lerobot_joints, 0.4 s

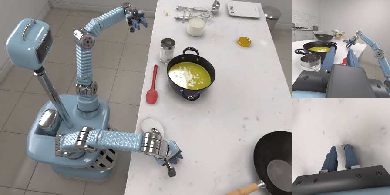R joints -14 31 -23 35 5 85 -134, 647 -283 925, 50 15 -85, -67 -55 -50, 23. L joints 85 -7 40 77 91 105 -86, 408 353 1103, 51 -84 17, -85 -52 -4, 34. Torso joints 244. Camera 537 -614 1817, -5 57 -82, 99 12 2
{"right_j1.pos": -13.7, "right_j2.pos": 30.9, "right_j3.pos": -22.8, "right_j4.pos": 35.0, "right_j5.pos": 4.6, "right_j6.pos": 84.9, "right_j7.pos": -133.8, "right_grip.pos": 25, "left_j1.pos": 85.4, "left_j2.pos": -6.8, "left_j3.pos": 39.9, "left_j4.pos": 77.3, "left_j5.pos": 91.4, "left_j6.pos": 104.9, "left_j7.pos": -86.4, "left_grip.pos": 36, "t1.pos": 243.9}

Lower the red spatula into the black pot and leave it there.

{"right_j1.pos": -14.1, "right_j2.pos": 29.5, "right_j3.pos": -23.0, "right_j4.pos": 36.1, "right_j5.pos": 4.0, "right_j6.pos": 84.6, "right_j7.pos": -133.9, "right_grip.pos": 25, "left_j1.pos": 83.1, "left_j2.pos": -3.9, "left_j3.pos": 44.6, "left_j4.pos": 71.5, "left_j5.pos": 80.5, "left_j6.pos": 103.4, "left_j7.pos": -85.3, "left_grip.pos": 43, "t1.pos": 243.9}
